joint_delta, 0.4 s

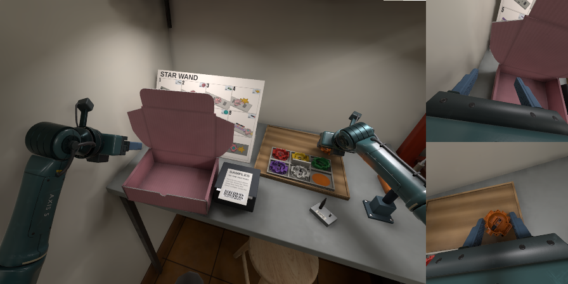R joints 36 47 -26 75 28 -59 -144, 623 -501 873, 63 -30 -71, -43 -90 0, 54. L joints 29 19 -10 113 -155 86 5, 571 201 984, 74 -21 -64, -28 -96 0, 80. Torso joints 388. Base. Head -6 38. Camera 115 -9 1328, 78 -8 -62, -11 -99 0

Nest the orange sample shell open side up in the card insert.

R363577547741497420602490 B500500500
